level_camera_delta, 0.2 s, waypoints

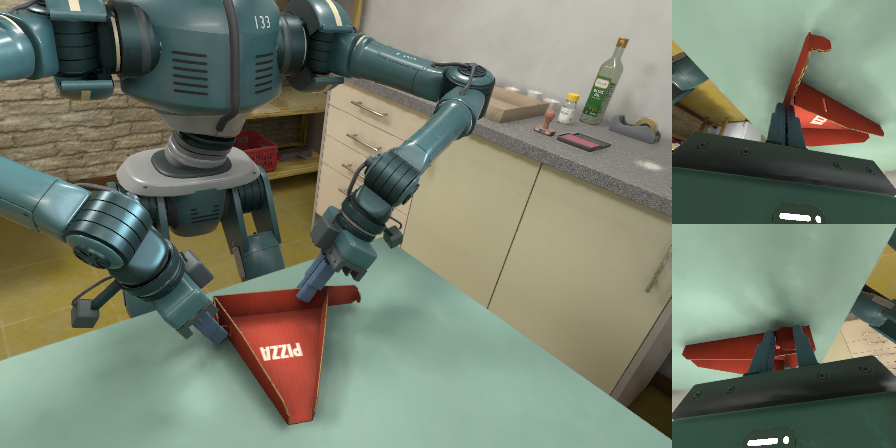R -111 437 459, 38 86 33, -66 0 75, 26. L 10 429 543, -47 87 -15, 30 -1 -96, 1. Base. Camera 466, 6 49 87, 99 -13 0

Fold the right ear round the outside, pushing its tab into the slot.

R503500502500500500499 L500502501501500500499 B500500500
